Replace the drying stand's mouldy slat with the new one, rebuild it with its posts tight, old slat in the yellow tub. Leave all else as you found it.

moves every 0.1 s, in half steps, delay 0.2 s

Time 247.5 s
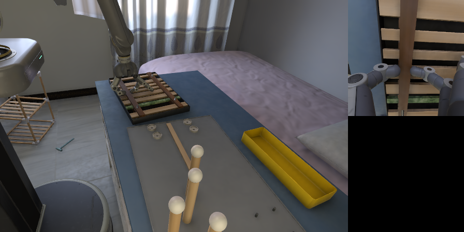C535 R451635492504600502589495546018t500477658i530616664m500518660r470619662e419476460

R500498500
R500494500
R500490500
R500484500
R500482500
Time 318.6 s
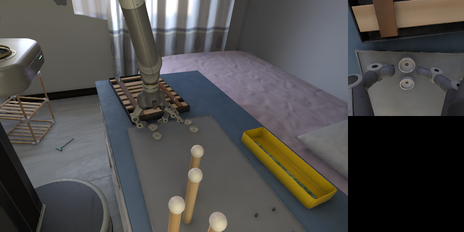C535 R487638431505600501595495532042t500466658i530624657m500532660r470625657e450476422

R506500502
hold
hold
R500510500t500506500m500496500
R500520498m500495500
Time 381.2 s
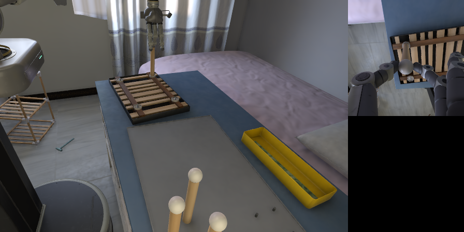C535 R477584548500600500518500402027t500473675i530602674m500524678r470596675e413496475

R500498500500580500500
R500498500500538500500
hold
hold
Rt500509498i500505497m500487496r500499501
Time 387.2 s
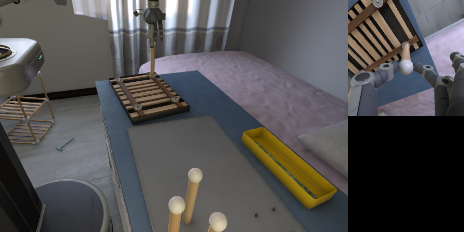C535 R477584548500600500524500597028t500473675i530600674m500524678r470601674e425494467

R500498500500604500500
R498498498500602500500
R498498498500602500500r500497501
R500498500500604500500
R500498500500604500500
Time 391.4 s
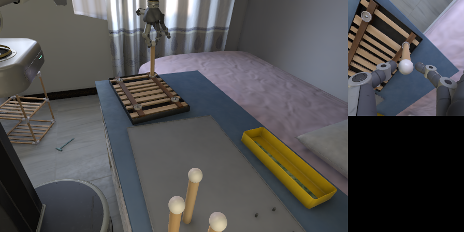C535 R477584548500600500540500592040t500467676i530624657m500531678r470624657e425494467

R500500500500400500500
R500500500500402500500
R500500498500402500500
R500498500500402500500
R500498500500402500500
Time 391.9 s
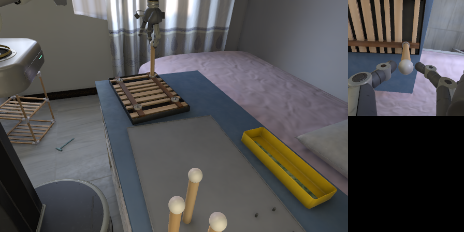C535 R477584548500600500455500589040t500467676i530624657m500531678r470624657e428494465

R500500500500404500500
R500500500500402500500e522510486
R500500500500418500500e528514483
R502500498500458500500
hold
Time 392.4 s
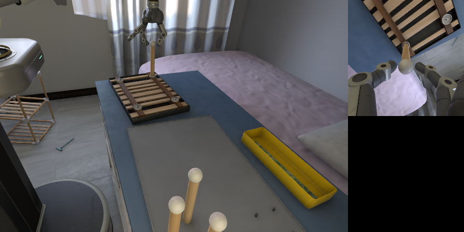C535 R477584548500600500400500506040t500467676i530624657m500531678r470624657e432495463

R498498500500500500500
hold
Rt500505500m500494500
R500500500500500500500
R498500502t500505500m500494500
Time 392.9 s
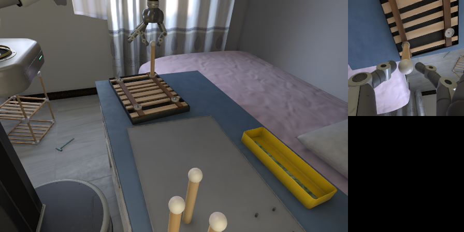C535 R477584548500600500401500487040t500467676i530624657m500531678r470624657e434496461

Rt500505500m500494500
Rt500500501m500494500
Rt500503499m500495498
R500500500500516500500t500507497i500496504m500489495r500497503
R500500500500558500500t500512496i500493506m500483493r500492506e478490516
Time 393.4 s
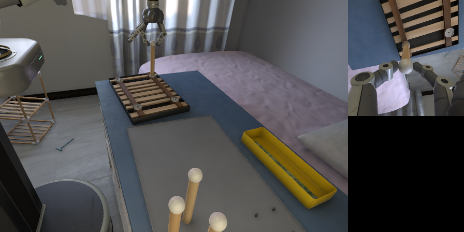C535 R477584549500600500401500487029t500472676i530624657m500524679r470624657e434496462

R500500500500590500500i500493506m500483493r500491507e463486525
R500498500500600500500t500511497i500492506m500482494r500491507
R500498500500600500500i500492506m500483494r500495503
R500498498500598500500i500492506r500498501
R498498498500598500500i500492505
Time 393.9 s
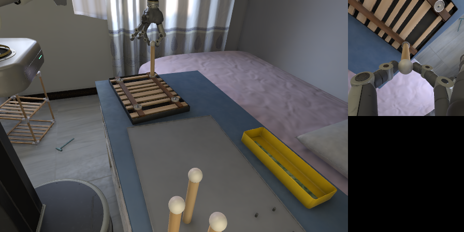C535 R477584549500600500415500552027t500473676i530615665m500523678r470610669e429494465

R498498500500598500500
R498498500500598500500
R498498498500600500500i500495503r500504497
R498498498500602500500i500494503
R498498500500602500500
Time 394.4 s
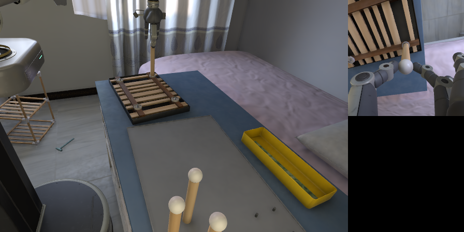C535 R477584549500600500493500600027t500473676i530605671m500523678r470603673e426494467

R498498500500602500500i500496502
R498498500500602500500i500496502
R498498500500604500500
R498498500502604500500
R498498500502602498500
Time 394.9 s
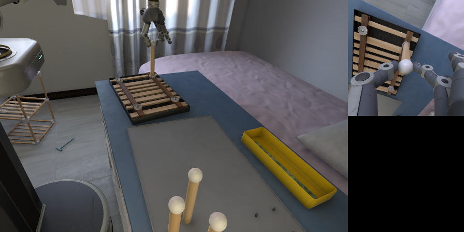C535 R478584548500600499573501569027t500473676i530598675m500523678r470602674e423494469

R498498502500602498500
R498498502500604500500
R498498502500604500500
R498498502500602500500
R498498502500602500500
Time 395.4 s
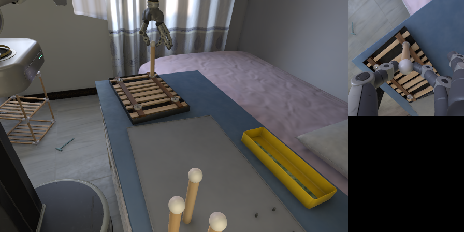C535 R477584548500600500594500467027t500473676i530597676m500523678r470601674e419494472

R500498502500604500500e480510512
R500498502500602498500
R500498502500602498500
R500498502500604500500
R500498500500604500500
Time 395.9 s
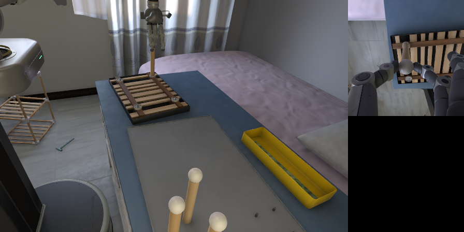C535 R477584548500600500524500403027t500474676i530597676m500524678r470601674e414496475

R500498500500602500500
R500498500500572500500
R500498500500528500500
hold
hold
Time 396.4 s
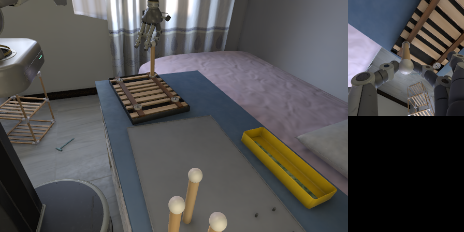C535 R477584549499600500445500416027t500474676i530596676m500524678r470601674e411499477

hold
Rt500509497i500499500m500483495r500506497
Rt500504499m500492498r500503498
Rt500499500i500501500m500501500r500499500
R500498500500494500500t500498500i500501500m500502500r500496503
R500500500500458500500t500497500m500502500r500499501
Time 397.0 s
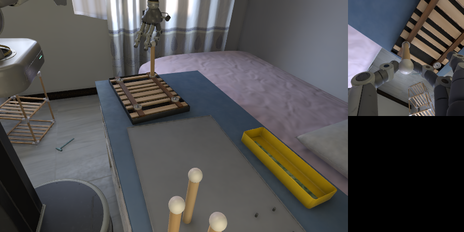C535 R477584549500600500446500416028t500473676i530595676m500524678r470604673e411499477

R500500500500416500500t500496500m500503500
R502500498500400500500t500495500i500510494m500505499r500508495
R502500498500398500500t500497500i500516490m500505499r500510493
R498500500500396500500t500498500i500520487m500503500r500515489
R498500500500396500500i500515489m500501500r500510492
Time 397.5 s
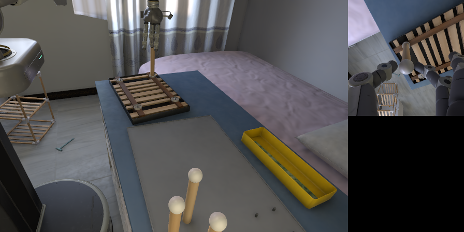C535 R477584549500600500505500400038t500468676i530602673m500530678r470606672e413497476

R500498498500398500500i500511492r500508494
R500500498500398502500i500508494m500499500r500512490
R500500498500396502500
R500500500500396500500
R500498500500398500500
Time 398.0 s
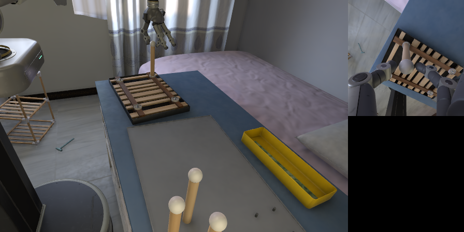C535 R477584549500600500581500441041t500467676i530623659m500532678r470616664e417495473

R500498500500398500500
R502500498500398500500
R500500498500398502500
R500500500500398502500
R500500500500398500500
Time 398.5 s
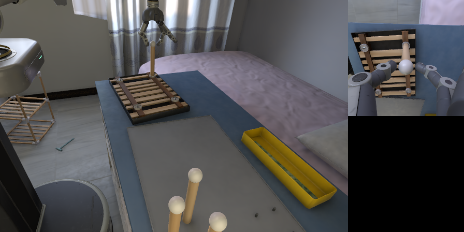C535 R477584549500600500593500536041t500467676i530624657m500531678r470623658e420494470

R500500500500398500500
R498498500500396500500
R500500498500396500500
R500500498500398500500
R500500500500398502500
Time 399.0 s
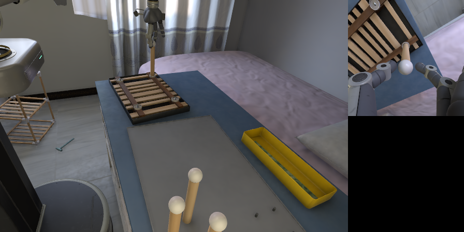C535 R477584549500600500511500599041t500467676i530624657m500531678r470623658e424494468

R500500500500400500500
R500500500500402500500
R500498500500402500500
R500500500500402500500
R500500500500428500500
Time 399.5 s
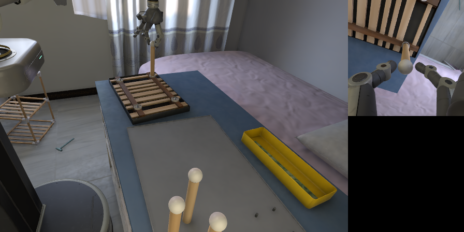C535 R477584549500600500424500565041t500467676i530624657m500531678r470623658e428494465

R500498500500468500500
hold
hold
R500500498t500501500m500499500
R500502498t500505500m500495500
hold
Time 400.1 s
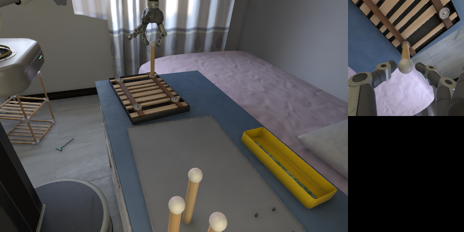C535 R477584549500600500404500528041t500467676i530624657m500531678r470623658e429494464

Rt500505500m500495500
Rt500505500m500495500
Rt500499500m500495500
R500500500500508500500t500504499m500493498r500501499
R500500500500544500500t500513496i500497503m500482493r500498502
R502500498500582500500t500521492i500493506m500472487r500494505
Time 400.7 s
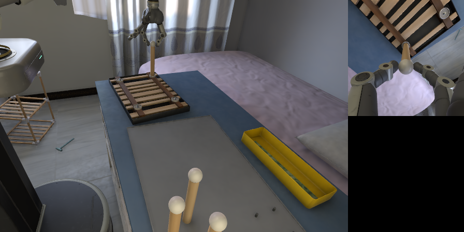C535 R477584548500600500404500528031t500472676i530624657m500525679r470623658e429494464

R500498498500600500500t500521492i500491508m500471487r500491507
R500498500500602500500t500521492i500492506m500469487r500491507
R500498500500602500500i500491506r500494504
R500498498500600500500i500494504m500470487r500497502
R500498500500600500500
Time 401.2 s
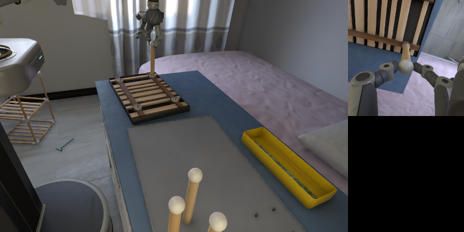C535 R477585549500600500447500585026t500474675i530615665m500523677r470612668e427494466

R500498500500602500500
R498498500500602500500i500503498
R498498500500602500500
R500498500500602500500
R500498500500600500500
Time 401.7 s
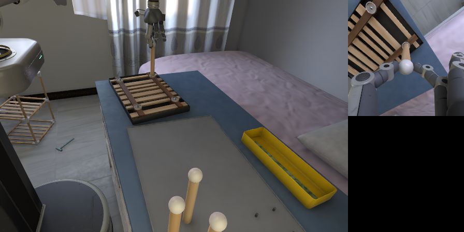C535 R477585548500600500540500592026t500474675i530604673m500523677r470606672e424494468

R498498500500600498500
R500498500500602498500
R500498500500602500500
R500498500500602500500
R500498500500602500500
